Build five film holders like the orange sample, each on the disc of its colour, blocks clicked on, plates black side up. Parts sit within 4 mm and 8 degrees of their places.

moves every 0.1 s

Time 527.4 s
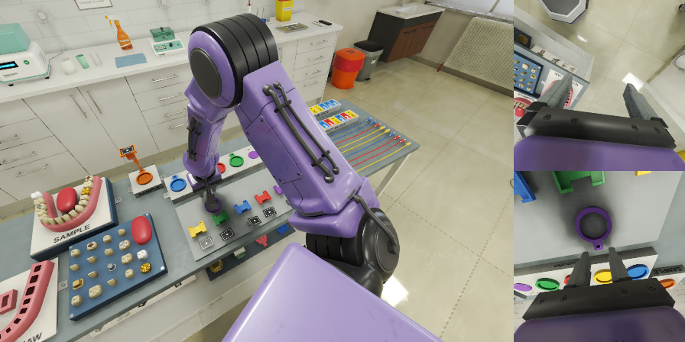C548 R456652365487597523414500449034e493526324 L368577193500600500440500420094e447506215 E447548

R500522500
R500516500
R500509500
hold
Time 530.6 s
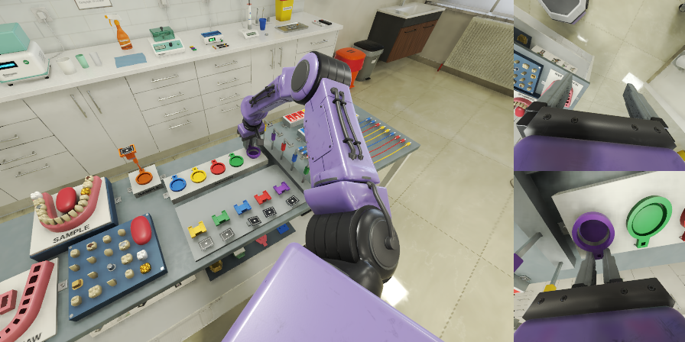C548 R491650424487597522414500449017e530546352 L367577193500600500440500420094e447506215 E447548

hold
hold
hold
R500503499
R500507499501501501500
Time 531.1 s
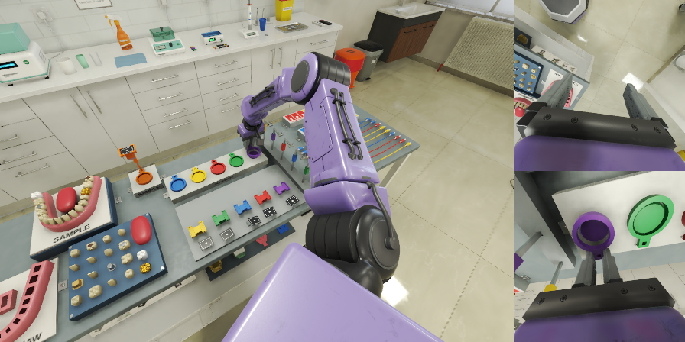C548 R491651424487597522414500449017e530547353 L368577193500600500440500420094e447506215 E447548

R500509499
R500508499501500501517
R500505499500500500500
R500503500
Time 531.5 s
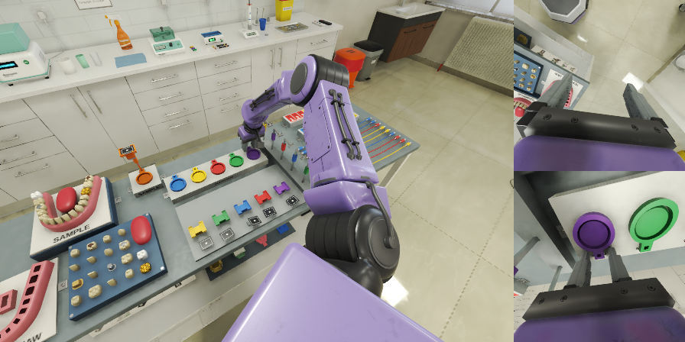C548 R491653424486596523414500449034e530548353 L368577193500600500440500420094e447506215 E447548

R500501500
hold
hold
R500488500
R500475500e508486495
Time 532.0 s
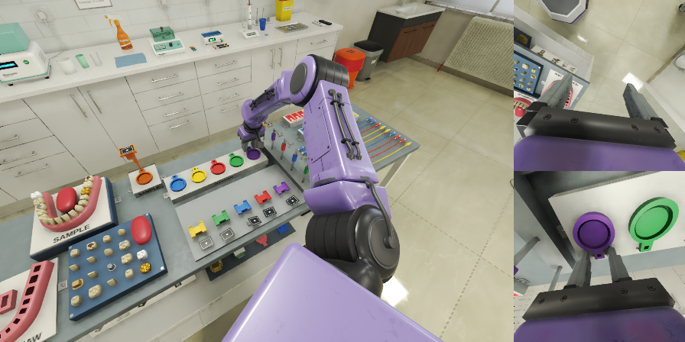C548 R491652424486596523414500450034e530548353 L368577193500600500440500420094e447506215 E447548

R500458500499500500500e512478492
R500446499498500499500
R500436499
R502431497497500498503
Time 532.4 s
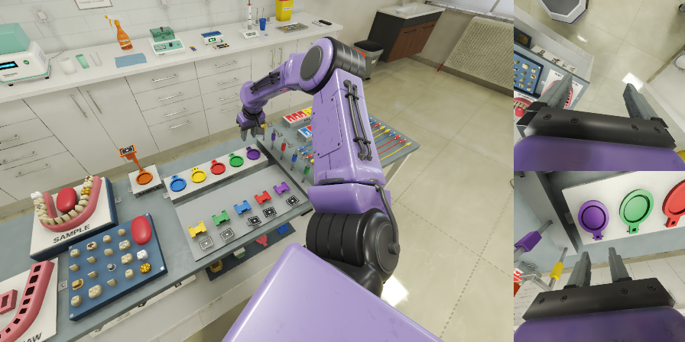C548 R491636424487597522414499450034e533540350 L367577193500600500440500420094e447506215 E447548

R512434491497500498500
R524442482496500497500
R539461471496500497500
R551478462
